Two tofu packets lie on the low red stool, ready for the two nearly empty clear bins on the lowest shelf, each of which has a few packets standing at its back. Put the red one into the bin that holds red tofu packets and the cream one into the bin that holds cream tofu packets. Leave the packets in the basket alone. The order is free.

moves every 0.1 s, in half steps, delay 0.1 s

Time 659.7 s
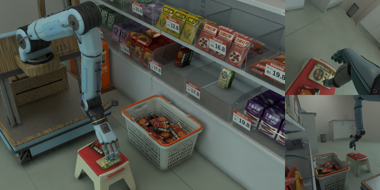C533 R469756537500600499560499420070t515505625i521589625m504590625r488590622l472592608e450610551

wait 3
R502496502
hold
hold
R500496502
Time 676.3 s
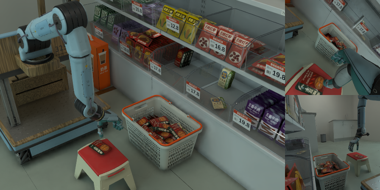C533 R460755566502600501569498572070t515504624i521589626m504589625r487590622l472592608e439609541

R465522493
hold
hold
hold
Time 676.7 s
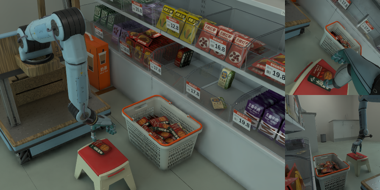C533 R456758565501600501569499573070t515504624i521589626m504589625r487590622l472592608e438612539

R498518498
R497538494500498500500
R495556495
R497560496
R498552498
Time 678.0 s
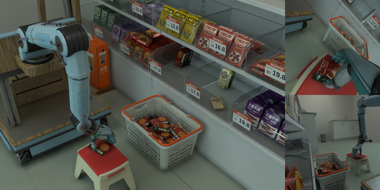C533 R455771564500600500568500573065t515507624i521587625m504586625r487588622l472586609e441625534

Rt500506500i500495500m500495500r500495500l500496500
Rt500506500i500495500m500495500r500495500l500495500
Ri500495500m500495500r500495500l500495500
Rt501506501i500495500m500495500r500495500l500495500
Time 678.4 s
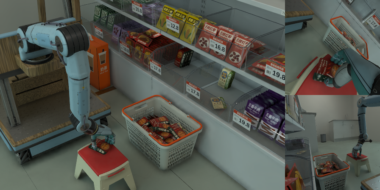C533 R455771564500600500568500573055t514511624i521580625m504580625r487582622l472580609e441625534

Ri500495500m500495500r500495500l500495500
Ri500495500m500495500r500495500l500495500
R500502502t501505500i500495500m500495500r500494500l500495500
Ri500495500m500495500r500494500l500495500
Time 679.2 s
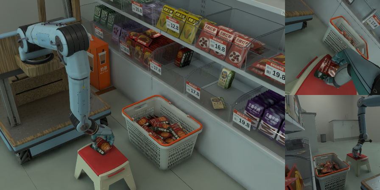C533 R455771564500600500568500573040t514513625i521568625m504568625r487570622l472568609e441624534

Rt501507500i500495500m500495500r500495500l500494500
Rt501503500i500495500m500495500r500495500l500495500
Ri500495500m500495500r500494500l500495500
Ri500494500m500495500r500494500
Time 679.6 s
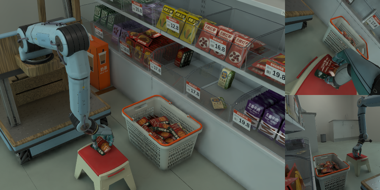C533 R455771564500600500568500573033t514514625i521563626m504562625r487565622l472562610e441624534

Ri500494500m500495500r500494500
Rt501509499i500498499m500499499r500493500l501496499
Rt501515498i500496498m500499499r500493500l501496499
Rt501519497i499495498m500498499l501496500
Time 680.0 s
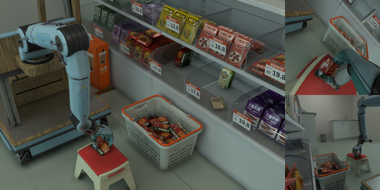C533 R455771564500600500568500573028t515515625i521558625m504558625r487558622l471559609e441624534

Rl501497500
Ri500496499r501497499l501498500
Rt500509499i500496499m500498500r501496499l501497500
Rm500498500
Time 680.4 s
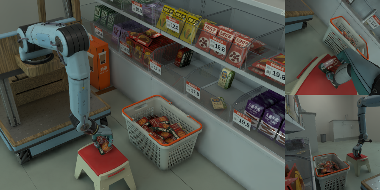C533 R455771564500600500568500573012t516528623i521554624m504556624r487555622l472555609e441625534

Rm500497500r500496499l501497500
Rt500508498i500495499m500497499r500495499l501497500
Rt500509498m500497499l501497500
Ri500495499l501497500
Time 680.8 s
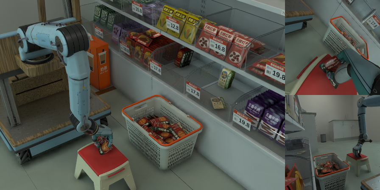C533 R455771564500600500568500573007t516530623i521552624m504553624r487552622l471552610e441625534

Ri500496499m500498500r500496499
Rt499508498m500498500
Ri499495499l502499499
Rt499508498m500497500
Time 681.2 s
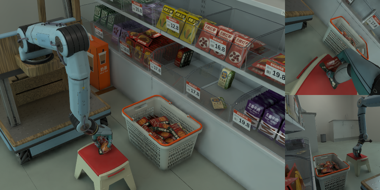C533 R455771564501600500568500573004t516532623i521550624m504551624r487549622l471550610e441625534

hold
Rt500509498i500495498
Ri500495498m500497499
hold
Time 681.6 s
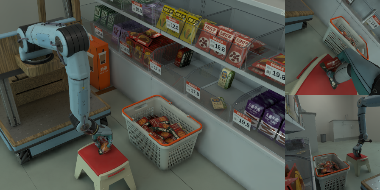C533 R455771564501600500568500573002t517533623i521549624m504550625r487549622l471549609e441625534

Rt499507499i500495499
Rt499506499i500496499
hold
R500494502t499505499i499496499m500497500
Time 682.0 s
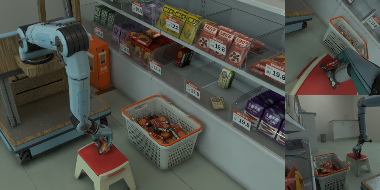C533 R455771564501600500568500573002t516532624i521549625m504550625r487549622l471549609e441625534

R505476505502502500500t499504500i499497500m500498500
R512454514504502497500t499503500
R524428531505506495500i500497499m500498499
R537412549509510491500m500497499
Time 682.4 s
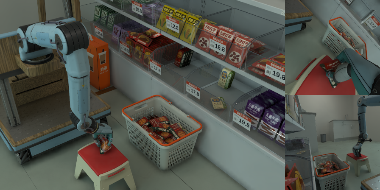C533 R456766566501600501569498572005t516529625i521548625m504549626r487548622l471549609e440619536

R549404564511512488500
R554406573513514488500
R561410578512514486500
R564416582512516486500m501498500
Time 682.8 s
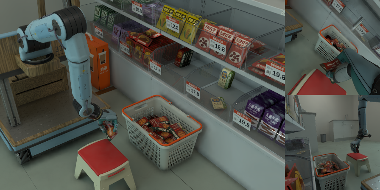C533 R465751577508599507574490567005t516529625i521548625m503548626r487548622l471549609e438607542

R566420584512516484500t499505499
R566422586512516484500e517456552
R568426586512516484500
R569428588512516484500
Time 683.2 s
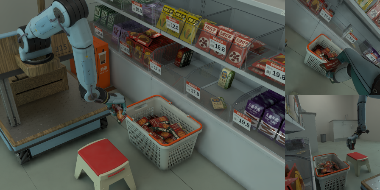C533 R478735593518597513579477558005t516528625i521548625m504548626r487549622l471549609e441598551

R571430587512516484500
R573432589510514483500
R575434589510514483500
R573436591510514483500
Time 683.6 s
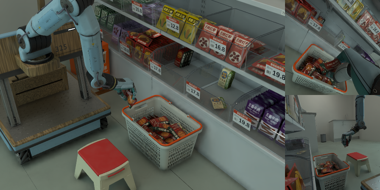C533 R490725606527595517581468550005t516528625i521548625m504548626r487549622l471549609e445593561

R571438593510516483500
R570440595508516483500
R568442598508516483500
R568442600508514483500
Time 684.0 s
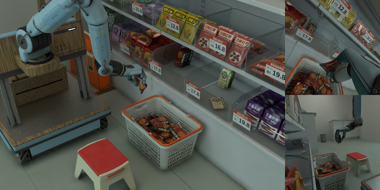C533 R503715622538591519581458540005t516528625i521548625m504548626r487549622l471549609e450589574

R568444600508514483500
R568446600506514485500
R568452598506512485500
R565458590504510487500
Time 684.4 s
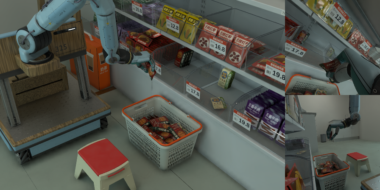C533 R515706639548586519580449532005t516528625i521548625m504548626r487548622l471549609e455587587

R552470574503508490500
R538480553501506494500
R520488530
hold
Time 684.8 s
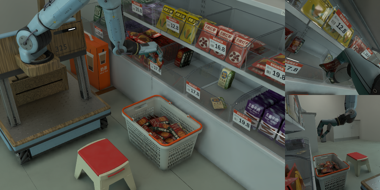C533 R524701651553583518578444527005t516528625i521548625m504548626r487548622l471549609e458588595

hold
hold
hold
R518502514
R536506527
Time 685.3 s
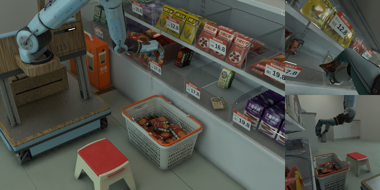C533 R525700652553583518578444527005t516528625i521548625m504548626r487548622l471549609e458588596

R554516541
R563522548
R565532550
R565538550
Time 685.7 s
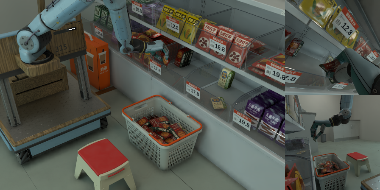C533 R536704660553583518578444527005t515528625i521548625m504548626r487548622l471549609e465594600

R561546548
R559550546
R557554545500500502500
R556556543499500504500
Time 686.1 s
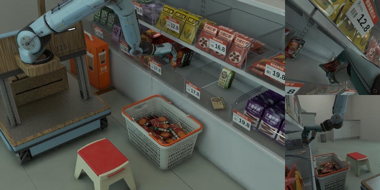C533 R545712667553583518578444527005t515528625i521548625m504548626r487548622l471549609e472605606

R554558541497500508500
R550560540494500515500
R543556531491500523500
R532550524488500532500
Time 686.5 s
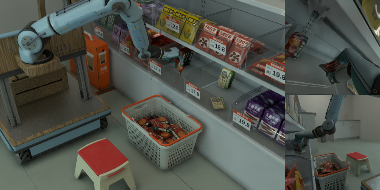C533 R554723674547586516582450528005t515528625i521548625m504548626r487548622l471549609e478614612

R520542511487500538500
R511538507485502540500
R506536503485500540500
R505540503485500540500
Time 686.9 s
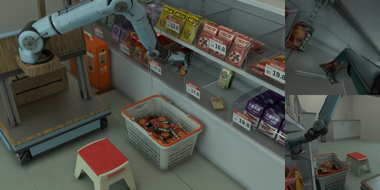C533 R557732676524597508591474531005t515528625i521548625m504548626r487548622l471549609e477614622

R504544501487500536500
R503544504490500530500
R503540504493500521500
R505532503494500513500
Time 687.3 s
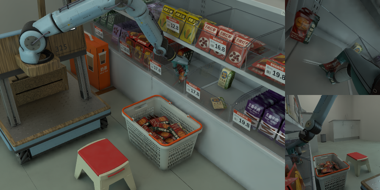C533 R557741676505600502594494532005t515528625i521548625m504548626r487548622l471549609e477616634

R505518503t499500500i501507502m499507501r500508501l499508502
R505508503t499489500i501524503m499519501r499521502l498522503
R504500501t500482499i500530501m500532500r498534501l500530501
R502498500500500500500t500483499i499530498m501525499r501525499l502529499
